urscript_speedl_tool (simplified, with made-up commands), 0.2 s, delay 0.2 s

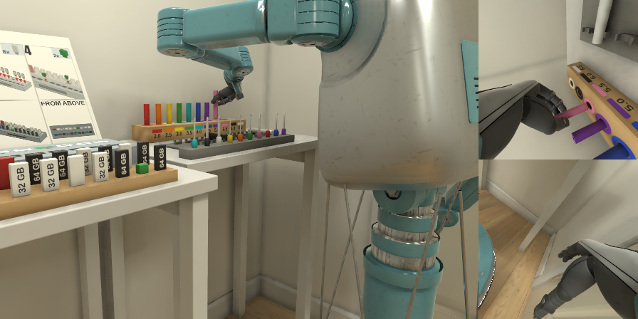R 533 540 1109, 0 100 1, -61 -1 80, 96, tips 15 -12 123, 21 106 124, 4 106 125. L -75 49 1279, -71 54 45, -54 -2 -84, 10, tips 16 -34 125, 24 -60 125, 6 -60 125. Base. Camera 962, 0 19 98, 100 -2 0

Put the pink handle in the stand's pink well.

right: speedl(in_tool([0.000, 0.000, 0.000, 0.00, 0.00, 0.00]), a=5)
right: rq_move(0)
right: set_thumb([0.000, 0.000, 0.000])
right: set_index([0.000, 0.000, 0.000])
right: set_middle([0.000, 0.000, 0.000])
left: speedl(in_tool([0.050, 0.002, 0.035, 0.00, 0.00, 0.00]), a=5)
left: rq_move(255)
left: set_thumb([0.000, 0.000, 0.000])
left: set_index([0.000, 0.000, 0.000])
left: set_middle([0.000, 0.000, 0.000])
set_base([0.000, 0.000, 0.00])
